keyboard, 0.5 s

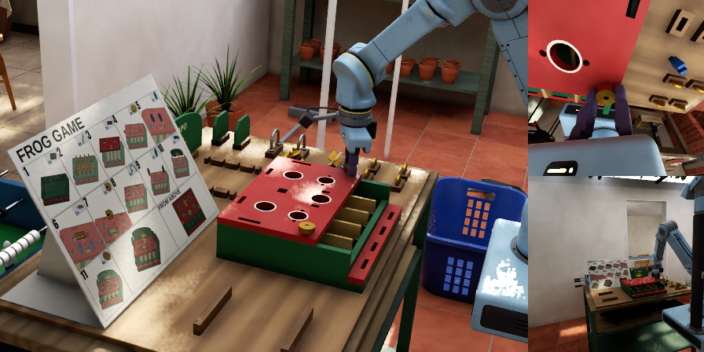R 201 619 1419, 0 100 0, -9 0 100, 25. Camera 730, 2 42 91, 100 -5 0

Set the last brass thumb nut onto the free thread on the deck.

> d4 e18 x25
